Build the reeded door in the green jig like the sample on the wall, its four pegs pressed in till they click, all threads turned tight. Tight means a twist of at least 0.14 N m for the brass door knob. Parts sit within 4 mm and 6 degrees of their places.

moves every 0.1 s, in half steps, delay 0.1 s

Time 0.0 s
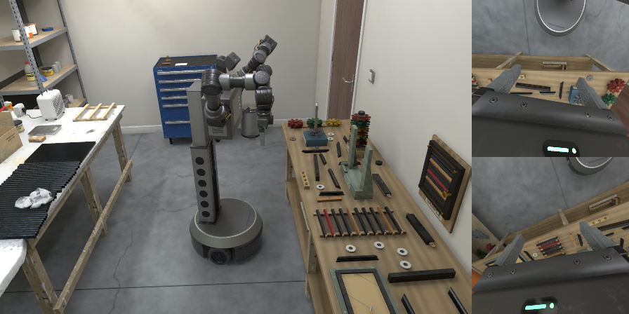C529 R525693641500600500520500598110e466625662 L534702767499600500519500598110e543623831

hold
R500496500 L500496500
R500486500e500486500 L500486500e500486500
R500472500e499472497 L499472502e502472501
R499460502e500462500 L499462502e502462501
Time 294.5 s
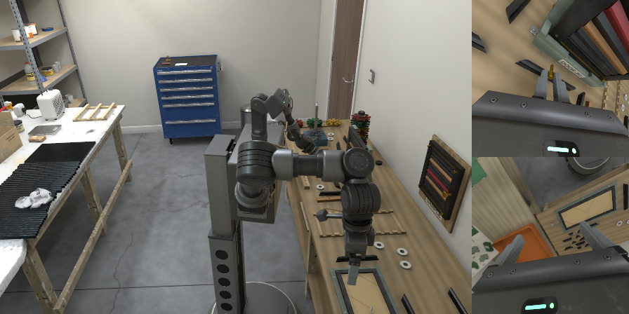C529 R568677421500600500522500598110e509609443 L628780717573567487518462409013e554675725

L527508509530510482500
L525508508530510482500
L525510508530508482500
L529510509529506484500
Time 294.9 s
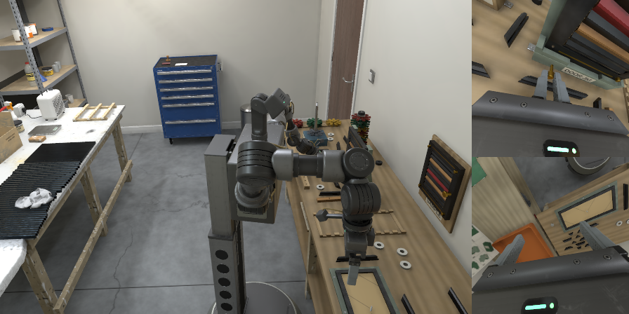C529 R568677421500600500522500598110e509609443 L635782720582557496506485401013e557685724

L535510507524506488500
L538508504515504492500
L540506501
L524504501503500499500
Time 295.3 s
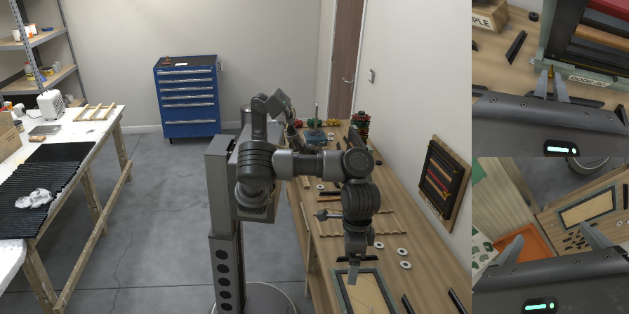C529 R568677421500600500522500598110e509609443 L642784721586550501501500400013e559692723

L507500499
hold
hold
hold
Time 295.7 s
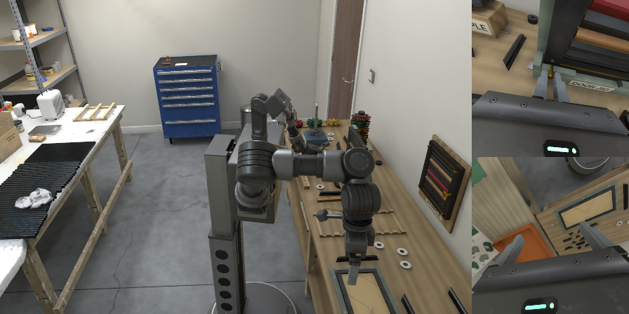C529 R568677421500600500522500598110e509609443 L645784721587550501501500400013e559693723

hold
L508498502
L514496503499500497500
L513498500
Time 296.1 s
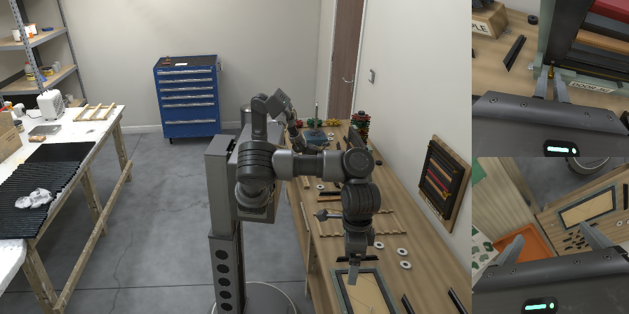C529 R568677421500600500522500598110e509609443 L646784721587550501501500400013e560693723

L510502498
L512502499
L512500499
L509498500
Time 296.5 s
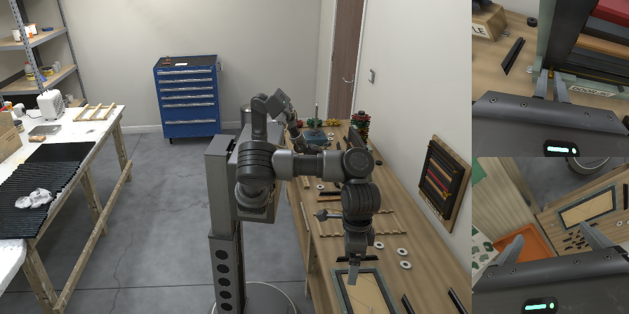C529 R568677421500600500522500598110e509609443 L648784721587549501501500400013e560694723

hold
hold
L507498499
L513498500
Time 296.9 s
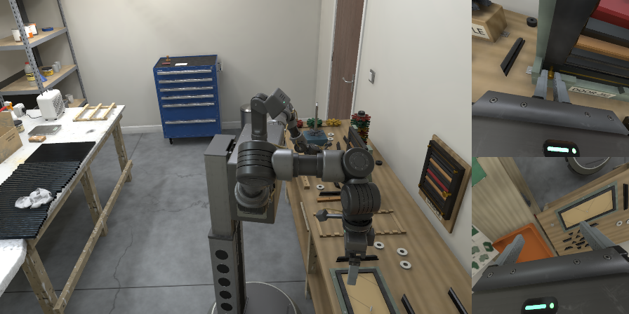C529 R568677421500600500522500598110e509609443 L649784721587550501501500400013e560694723

L515500501
L515498501
hold
L508498502501500498510
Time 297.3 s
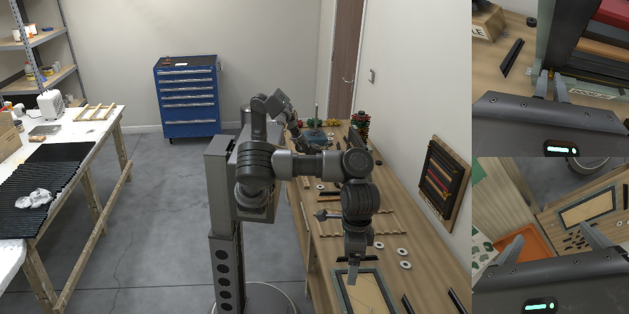C529 R568677421500600500522500598110e509609443 L650784721587550501501500400013e560694723

L506500501501500498505
hold
hold
L504500502
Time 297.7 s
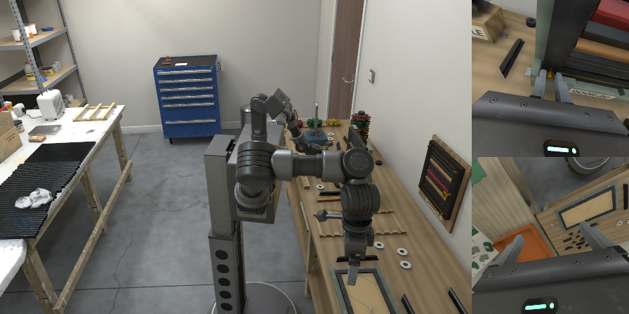C529 R568677421500600500522500598110e509609443 L650784721587550501501500400018e560694723

L492500503
L479500501
L480502499
L491500500
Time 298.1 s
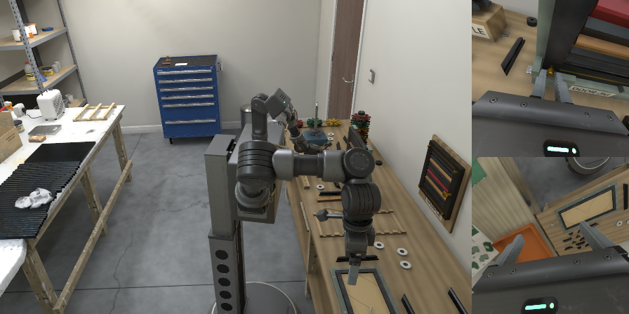C529 R568677421500600500522500598110e509609443 L648784721587550501501500400018e560693723

hold
L500500500500500500483
hold
L500500500
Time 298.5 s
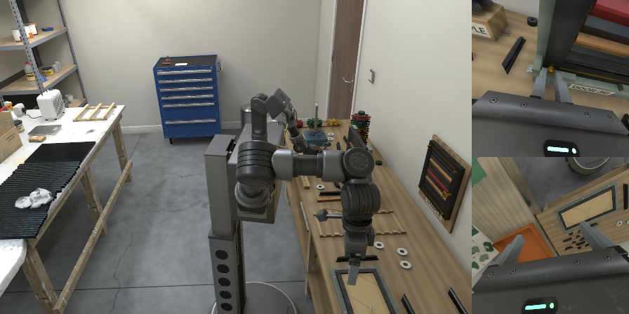C529 R568677421500600500522500598110e509609443 L647784721587549501501500400017e560693723

hold
hold
hold
hold
L507500499
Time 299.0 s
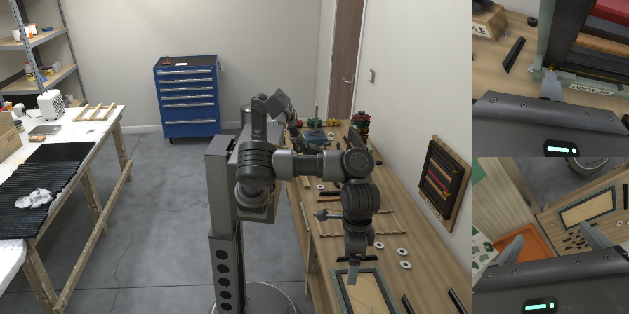C529 R568677421500600500522500598110e509609443 L647784721587549501501500400000e560693723

L515500501
L518502500
L521502499
L525504500
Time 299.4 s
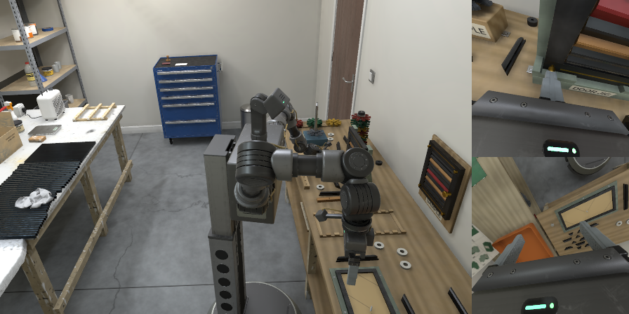C529 R568677421500600500522500598110e509609443 L648784721587550501501500400000e560694723

L530504500
R504500500 L534506500
L536508501
hold
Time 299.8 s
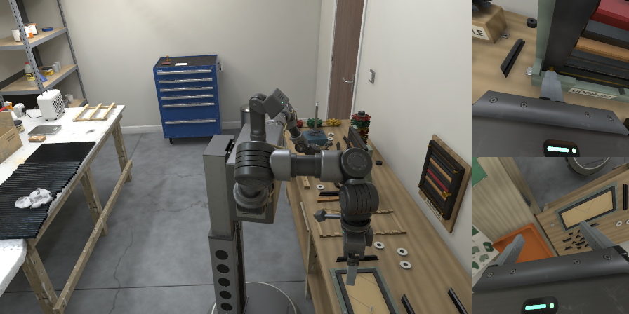C529 R567677420501600500522500598110e509609443 L650784721587550501501500400000e560695723

hold
hold
R512502504 L531508501
L531508501
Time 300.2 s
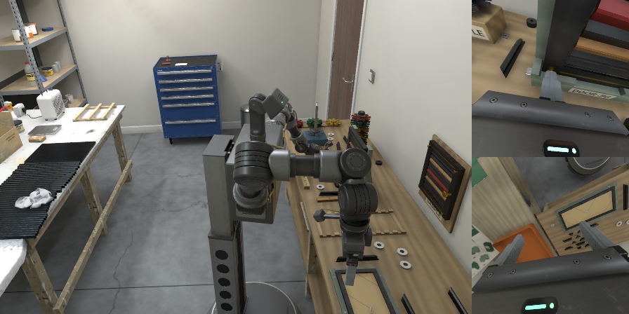C529 R566677420501600500522500598110e509609443 L650784721587550501501500400000e561695722

hold
L527508500
L509504500
R514500503 L484500501
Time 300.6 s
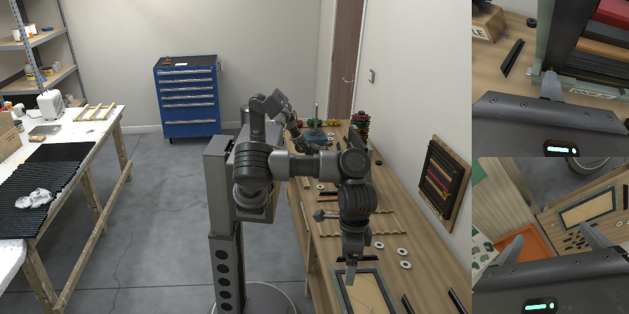C529 R566677420501600500522500598110e508609443 L650784721587549501501501400000e561695723

L462496500496498503500
L443490502492494507500
R496500500 L443486502486490510500
L455488504478486516510
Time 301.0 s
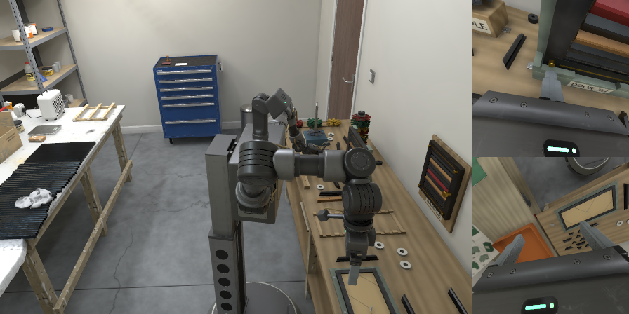C529 R568677421500600500522500598110e509609443 L641783721585553501504496400000e558687724

L465492502476484519507
R504500500 L470492502475482521509
R501500498 L469490499476482519500
L465488498478482520508
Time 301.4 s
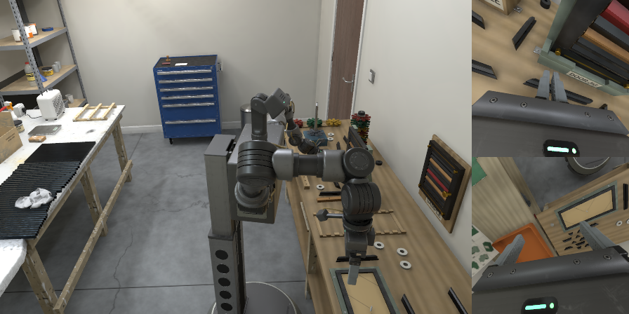C529 R569677421500600500522500598110e509609443 L633781722577564502519480404004e555677725

R495500497 L464490495478480520500e484460501
L466490496478480520504e479464501
L465492498478480520500
L462494498480478521505
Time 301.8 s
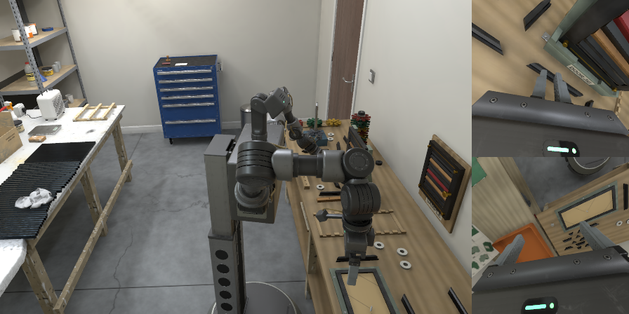C529 R568677421500600500522500598110e509609443 L625778721566575501537469412016e552669725

L463494497483476520500
L464492495483476520504
L463494494483476520500
L463494494485476519503
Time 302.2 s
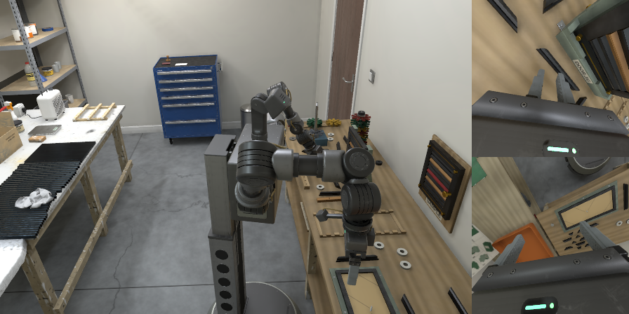C529 R568677421500600500522500598110e509609443 L617777720554584501557464426025e549662724

L463498494487474520500
L463498494487474520500
L461500493487474520500
L461502493487474520500
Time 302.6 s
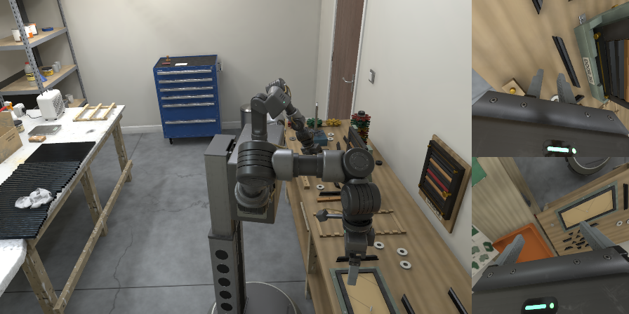C529 R568677421500600500522500598110e509609443 L610776719542591501573467441028e549659723

L461506493489472521500
L463508494492472520500
L464512495492472520500
L464516495492472520500
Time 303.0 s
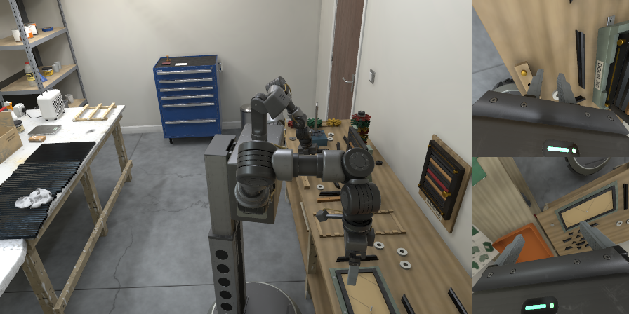C529 R568677421500600500522500598110e509609443 L600777717525597501590477463028e549657723

L466520496494472520500
L470522498496472521500
L471524499496472521500
L476524499497474519500
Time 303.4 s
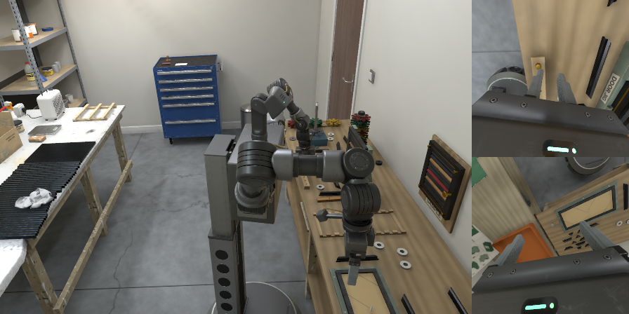C529 R568677421500600500522500598110e509609443 L594781717512599500598488482028e551660723

L482520500499478515500
L487514502499486511500
L493508501500492504500
hold
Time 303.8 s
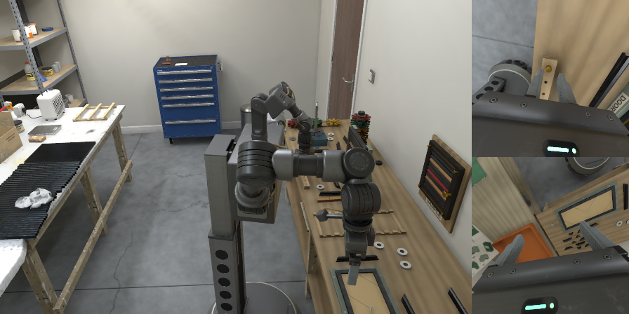C529 R568677421500600500522500598110e509609443 L589786717501600500600499498028e554665724

L501500498500500500500
hold
hold
hold
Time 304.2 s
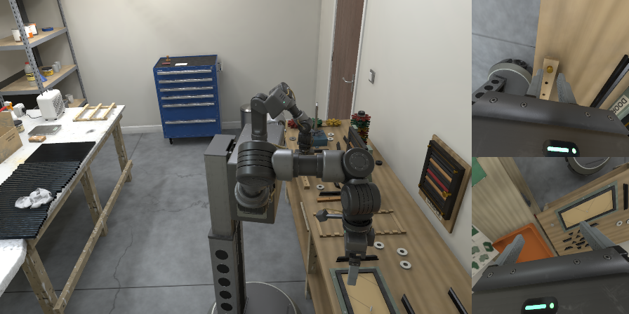C529 R568677421500600500522500598110e509609443 L589786717500600500600500499028e554666724

L499514502
L497528501
L497534501
L499530502
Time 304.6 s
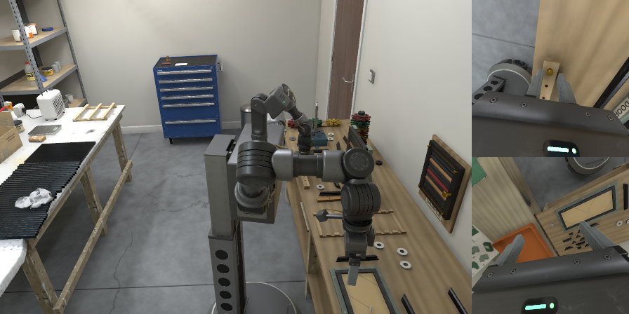C529 R568677421500600500522500598110e509609443 L589791717500600500600500499028e555670724

L500516500
hold
L500502500
L500502500500500500472
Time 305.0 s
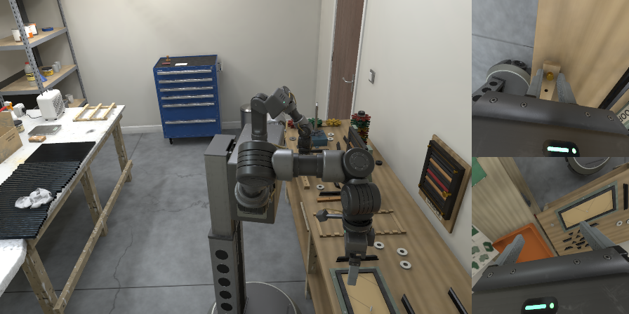C529 R568677421500600500522500598110e509609443 L589793717500600500600500499028e556671724

hold
hold
hold
hold
hold
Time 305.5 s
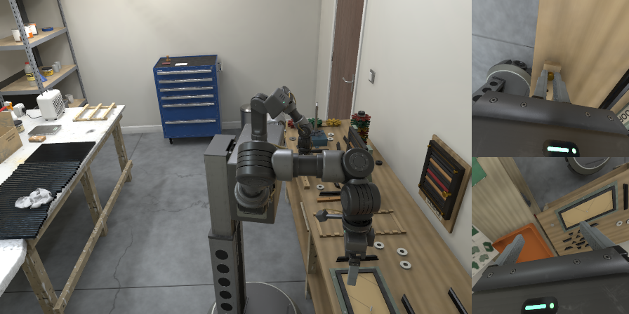C529 R568677421500600500522500598110e509609443 L589793717500600500600500499013e556671724

L502498501
L500484500
L500466500
L500458500
L500462500
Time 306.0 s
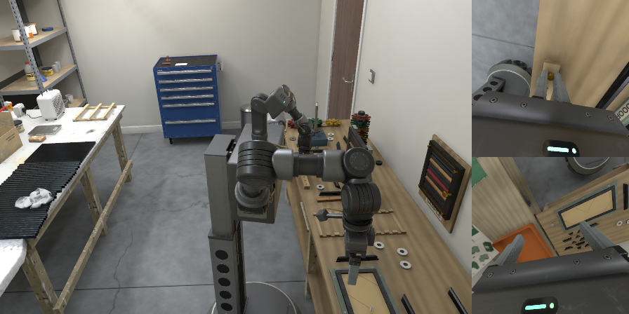C529 R568677421500600500522500598110e509609443 L589788717500600500600500499013e554666724

L501478498
hold
hold
hold
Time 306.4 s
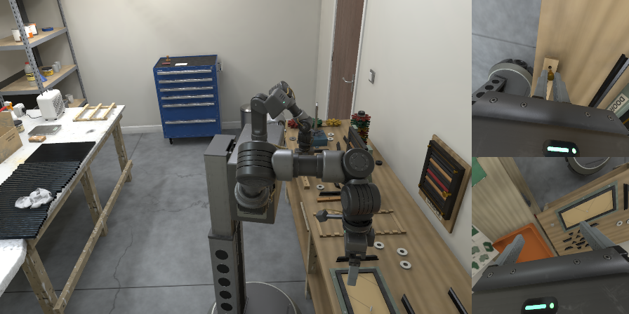C529 R568677421500600500522500598110e509609443 L589784717500600500600500499013e554664724

L506490501501506494500
L515478501501510485500
L523466503501514476500
L529460506501518471500
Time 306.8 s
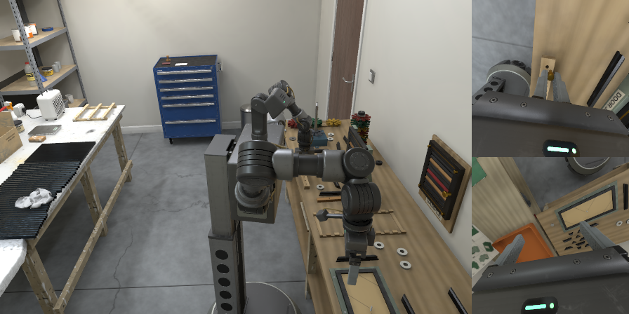C529 R568677421500600500522500598110e509609443 L591782717506600500600494495013e552661723

L531456505503520468500
L529458504505520469500
L529458504507518470500
L532456503508518468500
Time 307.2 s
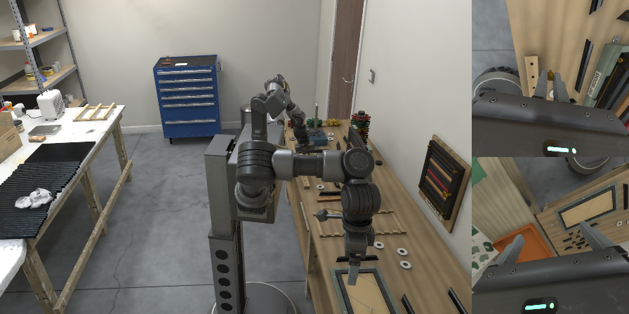C529 R568677421500600500522500598110e509609443 L598772718531595501593470479013e545651721

L531456505508518468500
L529458504509518469500
L529458504511518470500
L530456502512518468500
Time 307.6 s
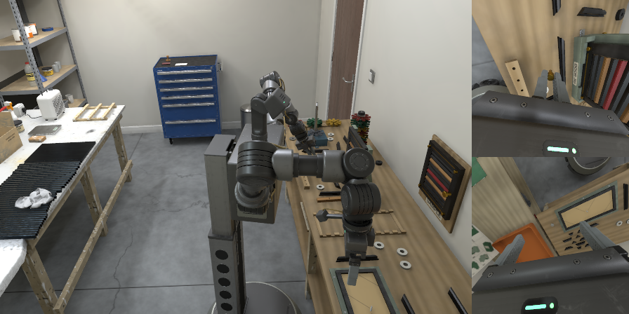C529 R568677421500600500522500598110e509609443 L605763719552585501580452464013e538647721

L533456501512516468500
L532456503512514468500
L530456502514514469500
L530456502516514470500
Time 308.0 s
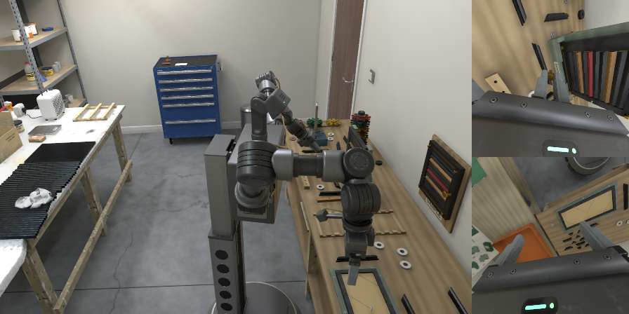C529 R568677421500600500522500598110e509609443 L611754720569572501564440452013e534648721

L532458503516512470500
L535458502517512468500
L535458502518510469500
L533458501518510469500e491532509
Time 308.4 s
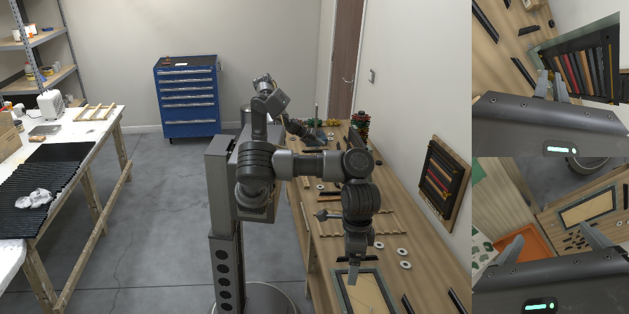C529 R568677421500600500522500598110e509609443 L619743720585552501541434437013e530653723

L536458501518508469500e497538510
L536460501518508469500e506538510
L537464503518506469500e512542511
L540466501518506469500
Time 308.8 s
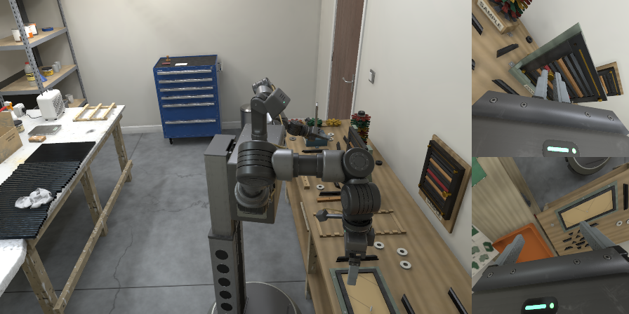C529 R568677421500600500522500598110e509609443 L626735720594533501523436427013e530659724

L542468502521504468500
L542470502520502470500
L543476500517500473500
L546484499514500478500
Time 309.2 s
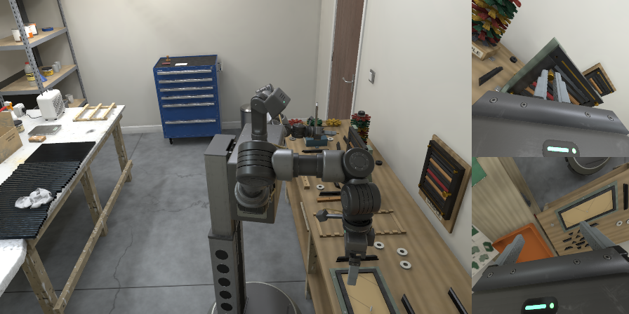C529 R568677421500600500522500598110e509609443 L636728721600508501505446416013e538671726

L546496502508500489500
L542504502
L525502500
hold
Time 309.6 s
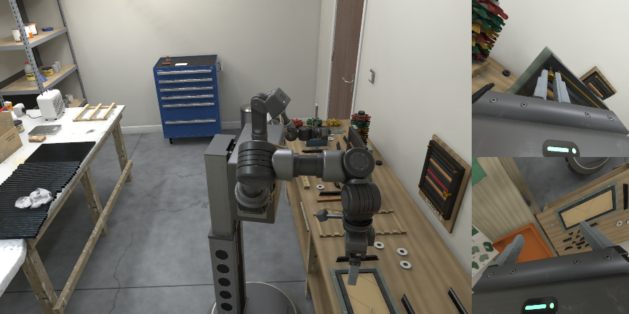C529 R568677421500600500522500598110e509609443 L646727721600500501501450413013e544676726

hold
L497500501
hold
hold
